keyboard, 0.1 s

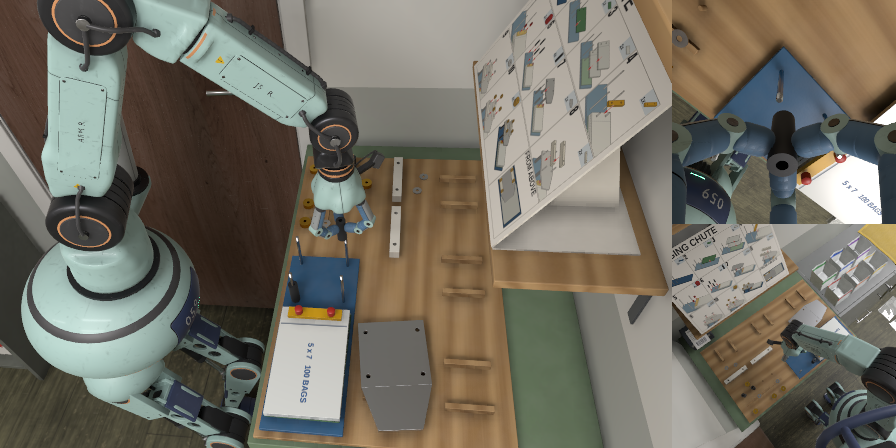R -39 782 656, 0 100 1, 17 1 -99, 13, tips 0 -15 132, 12 7 131, -12 6 132. Base. Camera 932, -5 76 65, 100 6 0

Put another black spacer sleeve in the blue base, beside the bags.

> a1 r2 s23 e2 x13
